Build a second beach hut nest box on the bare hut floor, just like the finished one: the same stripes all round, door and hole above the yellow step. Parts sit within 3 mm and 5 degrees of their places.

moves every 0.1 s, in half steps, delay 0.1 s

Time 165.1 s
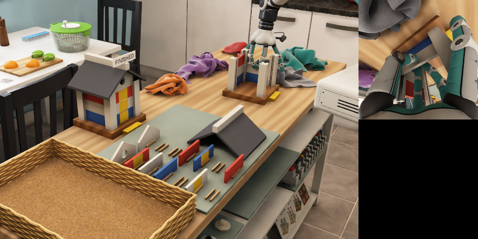C527 R587651669488598486450482415019t500482647i599468639m510514647r489514646l401468639e621541592

Ri510497493l491497493
Rl493498495
Ri506498496l495498496
Ri505499496
R500496497l497499497
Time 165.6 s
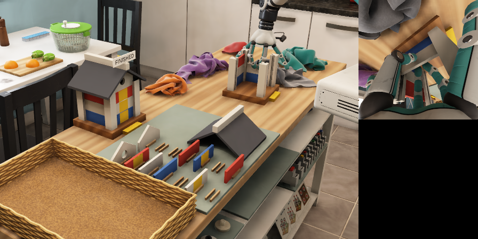C527 R587651669488598486450482415020t500482647i611464630m510515647r489514647l390464631e621541592

R500488497l497499498
R501476499
R501456499
R500440497
R499434493500498500500
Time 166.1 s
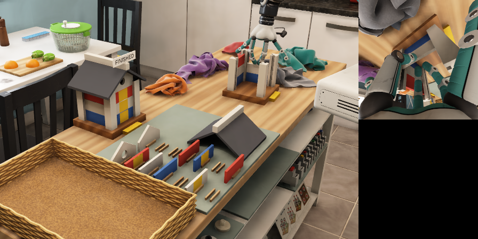C527 R587643669488598486450482415020t500482647i613464629m510515647r489514647l387463629e622536590

R495438483500494500500t500499500m501501500r499501500
R477458453501486499500t500498500r499502500
R459478423503478497500
R450488404503474497500t500499500m501501500
R449490403503474497500
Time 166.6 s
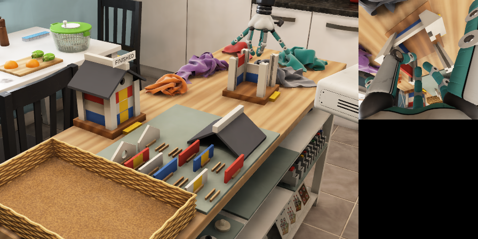C527 R579633654492599487463485408023t500480647i613464629m511516647r488516647l387463629e618521580

R449490403501472499500
R451490403503472500500
R451492403503472500500
R451492403501474499500
R450490404501474499500
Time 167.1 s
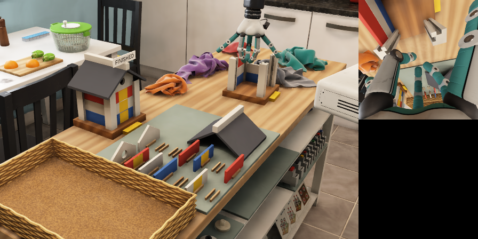C527 R565631628496599489487488402024t500480647i613464629m512516647r488516647l387463629e612510565

R451490405503472500500
R453492404503472500500
R453492404503472500500
R450490404503472500500
R450490404503474500500
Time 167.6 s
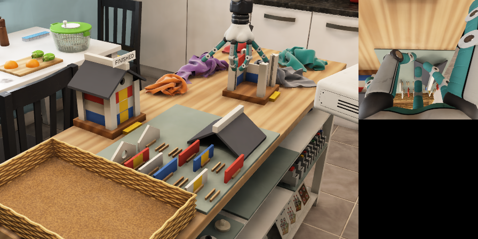C527 R551629602500600492514492401024t500480647i613464629m512516647r488516647l387463629e608502551

R453492404503474500500
R454492406501472501500
R454492406501472501500
R451494405501474501500
R454502406501474501500
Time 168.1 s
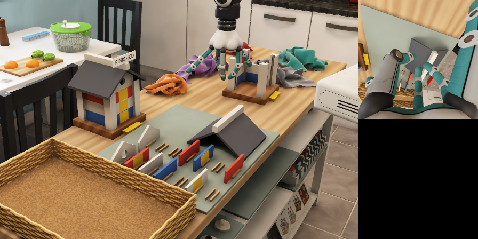C527 R538628576501600495538495408024t500480647i613464629m512516647r488516647l387463629e604499539

R456512410501472501500
R455526413501472501500
R457538414501474501500
R458546416501474501500
R460548417503472503500
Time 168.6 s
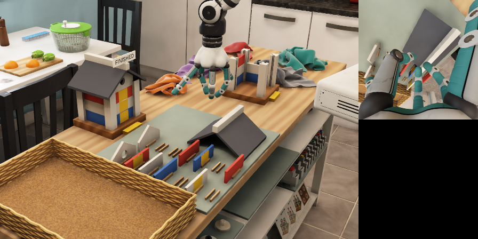C527 R524638549502600498563497422024t500480647i613464629m512516647r488516647l387463629e594503530

R461550416501472504500
R461550416500472503500
R460550417501472501500
R460550420503474503500
R469550436500480503500
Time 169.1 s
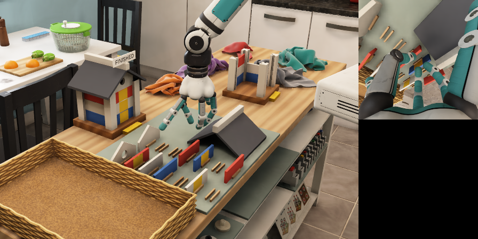C527 R513651529501600500579499439024t500480647i613464629m512516647r488516647l387463629e581512521

R481548457500486503500
R493530481
R502508496
hold
hold
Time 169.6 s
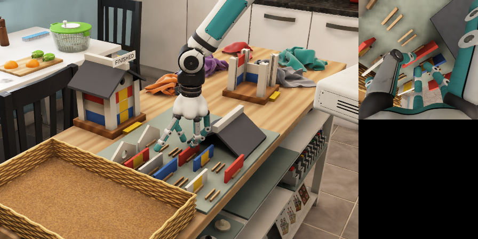C527 R511658523500600500583500444024t500480647i613464629m512516647r488516647l387463629e577517518

hold
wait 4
R504512502
R504526502t500502500m499498500r501498500
R503530500t500505500m497496500r503495500
R503524500t500505500m497496500
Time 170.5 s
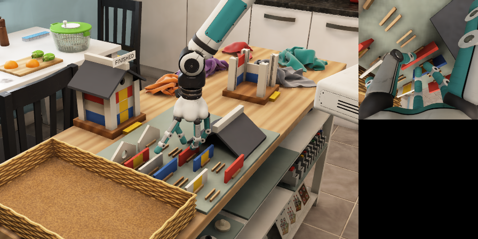C527 R511662523500600500583500444022t500481647i613464629m511515647r489516647l387463629e575520519

R504512499499500501500t500505500m497496500r504495500
Rt500505500m497495500r504495499
Rt500505500m497495500r504495500
Rt500505500m496495500r504495500
Rt500500499m496495499r501499499
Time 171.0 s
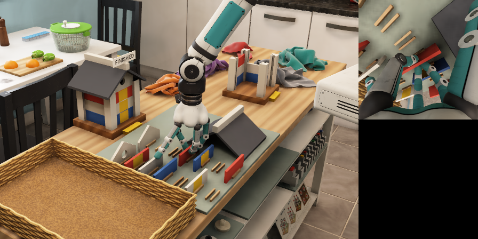C527 R511664523500600500583500444008t500488647i613464629m508510648r493509648l387463629e574521519

Rt500507496i499500501m495494496r504494496
Rt500518487i495501504m490486488r510486488l503501503
Rt500528479i494502505m485480481r516479481l506502505
R503488500t500529478i494502505m484479480r517478480l507503507
R503476500i494502505l506502505
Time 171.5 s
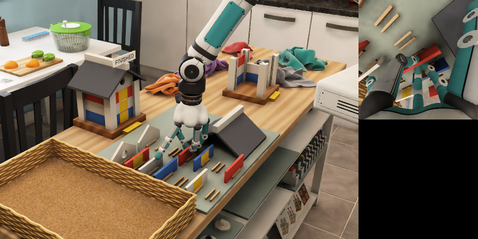C527 R511664523500600500583500444003t500490646i608465633m506507646r494507646l391465633e574521519

R503456500i494502505l506502505
R503440506t500527479i494502504l506502505
R508434526500506500500i494502504m485479481r516478480l506502504
R514436550500514500500i493502504l503501502
R521438571500522500500i493502504
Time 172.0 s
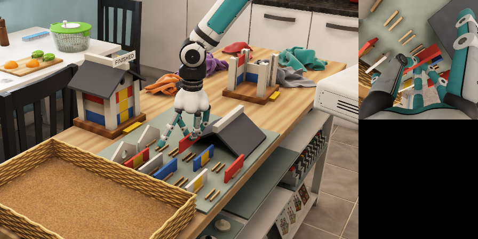C527 R512651527500600500581500442003t500490646i600468639m506507646r494508646l400468640e582512521

R523440585499526499500i493502504l503501502
R525442590500528497500i493502504l504501502
R523442591501528499500
R525442590500526500500
R525442590500526500500i498501501l504501502
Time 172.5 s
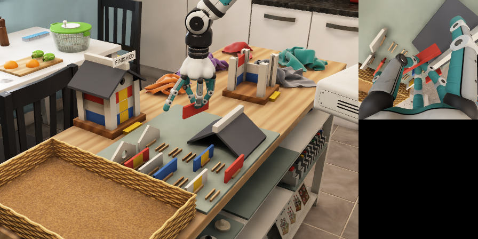C527 R517635550500600499564500423003t500490646i591471645m506507646r494508646l404469642e592504530

R526446591501528499500
R530450593501528499500l504501502
R539460590501526499500
R546470589500526500500l503501501
R554484589500526500500
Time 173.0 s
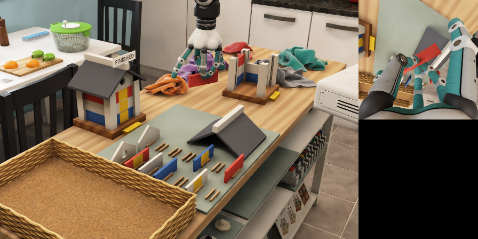C527 R525622575500600499543499410003t500490646i589471645m506507646r494508646l408470644e600501538

R560494592501528499500
R564498591501528499500
R564498591500526500500
R563498589500526500500m486480482r516477479
R563498589501528499500
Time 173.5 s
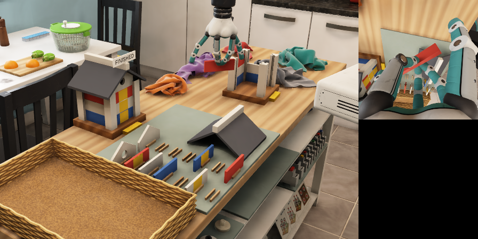C527 R543621603500600498516499401003t500490646i589471645m506507646r494507646l411471645e606502548

R564498591501528499500
R566498589501526499500
R564498591503526500500
R563498589501528501500
R563498589500528500500
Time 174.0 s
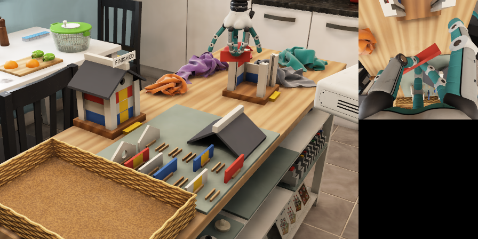C527 R558621625500600499492499400003t500490646i589471645m506507646r494507646l411471645e612505559

R564500591501526499500
R564500591501526499500
R564498588500528500500
R564498588500528500500
R563498589501526499500
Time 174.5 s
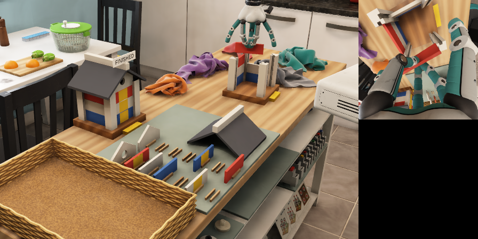C527 R574621650500600498467498406003t500490646i589471645m506507646r494507646l411471645e617513572

R559500585501526499500
R553504573501522501500
R534514545501514501500
R515518516
R503512500
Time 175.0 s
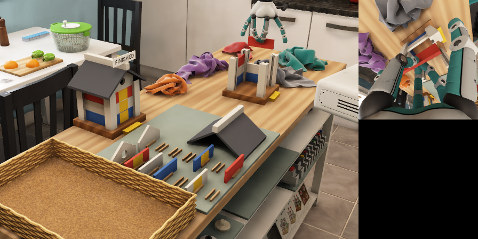C527 R587624669499600498450498414003t500490646i589471645m506507646r494507646l411471645e620522581

R500502497501500499500
Rm486480483r516476478
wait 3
R500498497
hold
R500498497
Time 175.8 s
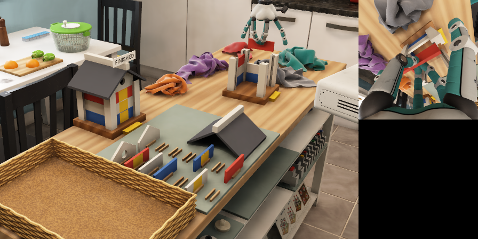C527 R587625669500600499449499414003t500490646i589471645m506507646r494507646l411471645e620522581

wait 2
R501500499499500501500
R501502499497500503500
R501504499497500503500
R500504497
R500504497499500501500
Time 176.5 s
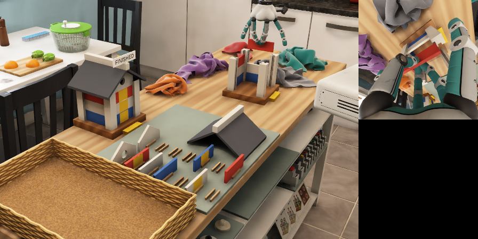C527 R587626669498600497450497414003t500490646i589471645m506507646r494507646l411471645e620523582

R500504497
R503506497
R503508497
R501506499
R500504497
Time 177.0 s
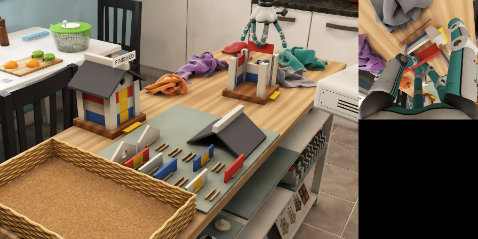C527 R587628669498600497450496414003t500490646i589471645m506507646r494507646l411471645e620524583

hold
Rr516475477
Rm487481484
hold
R501498499
R501504499
R501514499
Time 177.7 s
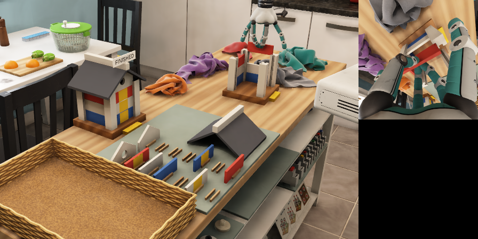C527 R587628669498600497450496414003t500490646i589471645m506507646r494507646l411471645e620525583

R501526499
R501536499
R501540499
R501538499
R500528497
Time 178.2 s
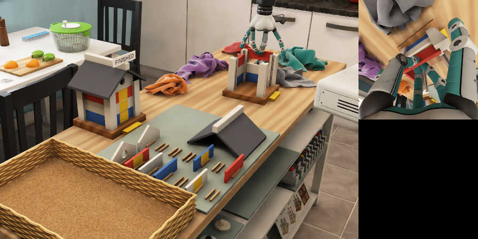C527 R587637669498600497450496414003t500490646i589471645m506507646r494507646l411471645e619529586

R500518497t500521486m490485489r512480484
R501508499t500508496m496495497r504493496
Rt500499500m500501500r500501500
hold
Rm500500499r500500499
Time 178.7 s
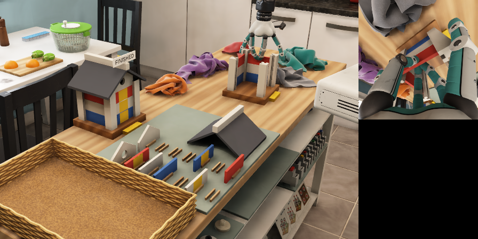C527 R587641669498600497450496414006t500488646i589471645m507509647r493509647l411471645e619530586

Rt500500499m500500499r500500499
Rt500498499m501502499r499502499
Rt500494500i508497496m504505500r497505500l492498496
Rt500492500i513496492l485495491
Rt500495501i516495490l484495490
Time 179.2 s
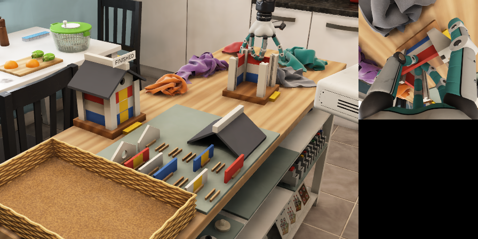C527 R587641669498600497450496414014t500484646i593470644m509512646r492512646l407470643e619530586

Rt500499501i515495489m501502500l485495490
Ri511496492r499501500l490497493
Ri508497494l493498494
Rt500501500
Rl498499498
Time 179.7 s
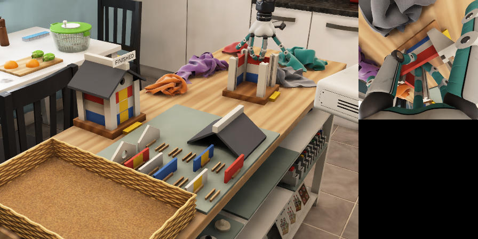C527 R587641669498600497450496414020t500481647i612464630m511515647r490514647l390464631e619530586

R500496497i501500499l496499496
R500484497l496499496
R500472497i502499498
R497456491500502500500l497499497
R491450479500506500500t500498500m501501500r499501500
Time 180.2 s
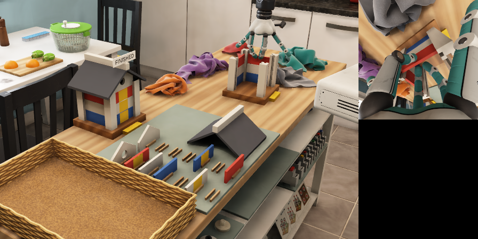C527 R586637668498600497449496414020t500482647i611464631m511515647r489515647l390464631e619527584

R474466447500514500500i501500499
R457486417500520500500
R447496404500524500500m501501500r499501500l498499498
R447498404499526499500
R447498404499526499500i502499498
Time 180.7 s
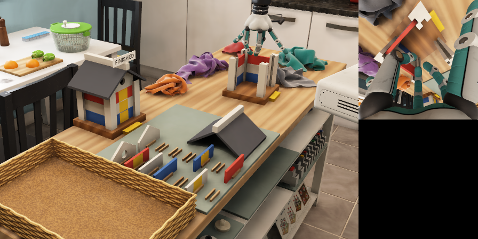C527 R576632650498600498436497423023t500480647i611464631m512516647r488516647l388464630e615514572

R449498403499526499500l500500499
R450498404499526501500
R450500404499526501500i501500499
R450502404497526500500l497499497
R449504405499524499500l496499496
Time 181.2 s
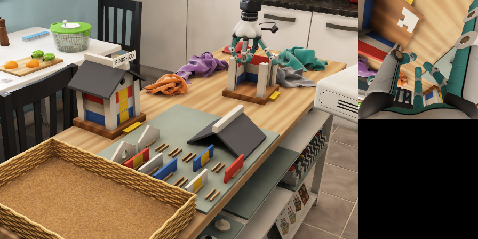C527 R562632624498600498419497442024t500480647i613463629m512516647r488516647l391465632e611506559

R449508405499524499500l496499496
R450510407499526501500i502499498
R451514405499526501500l498499498
R451514405497526500500
R450516407497526500500i501500499
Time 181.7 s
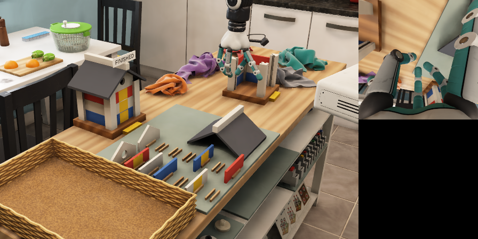C527 R546636595498600498406497466024t500480647i613463629m512516647r488516647l390464632e604503549

R450516407499524501500l497499497
R451516405499524501500
R451514405497526500500
R451514408497526500500l497499497
R450514407499526501500
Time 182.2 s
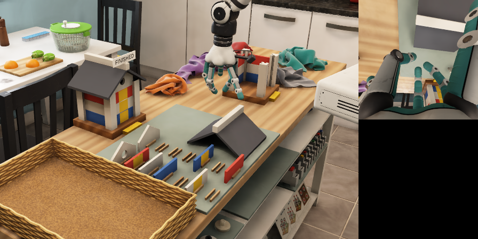C527 R533640572498600497401498487024t500480647i613463629m512516647r488516647l389464631e596504539

R451514405499526501500
R451514405497526500500
R450516407497526500500
R450516407499524501500
R453514407499524501500
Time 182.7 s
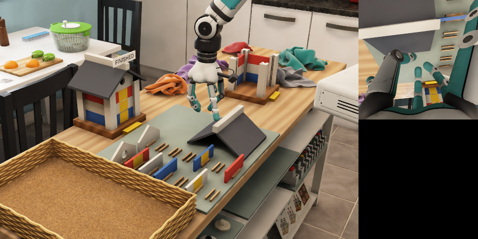C527 R519645546498600497401498512024t500480647i613463629m512516647r488516647l388464630e587508528

R453514407497526500500
R451514405497526500500
R450514407497526500500
R450514407497526500500
R450516407497524500500
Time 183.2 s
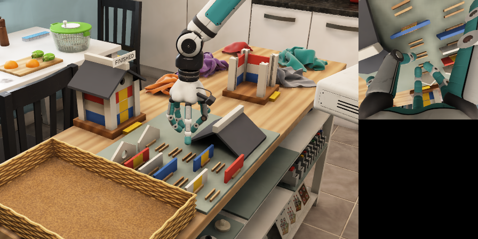C527 R505649521498600497407499535024t500480647i613463629m512516647r488516647l388464630e578516517

R451516405499524501500
R456516410499524501500
R464524430499520501500
R476532454497514500500
R491522479
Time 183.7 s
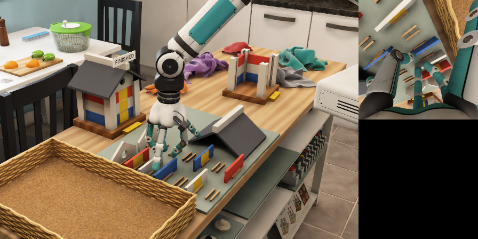C527 R493656498498600496416500554024t500480647i613463629m512516647r488516647l388464630e570526507

hold
hold
hold
hold
hold
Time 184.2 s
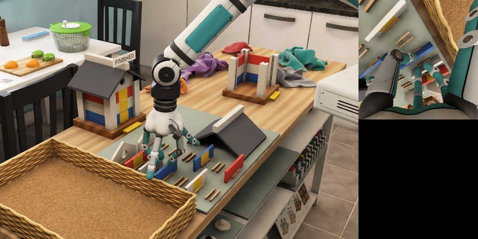C527 R492658496497600495417500555024t500480647i613463629m512516647r488516647l388464630e570527507

hold
R504498502
hold
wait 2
R503512500
R501528499501500501500t500502500m499499500r501499500l499500499
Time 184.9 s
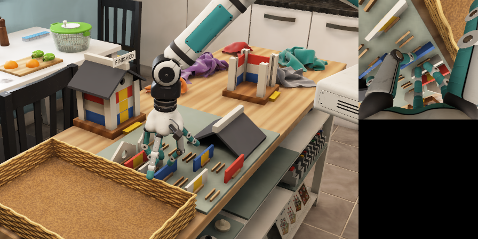C527 R492659497497600495417500555024t500480647i613463629m512516647r488516647l388464630e569528507

R501532499t500505500m497496500r503496500
R503524500t500505500
R503512500t500505500m497496500r503496500
Rt500505500m497496500r503496500
Rt500505500m497496500r503496500
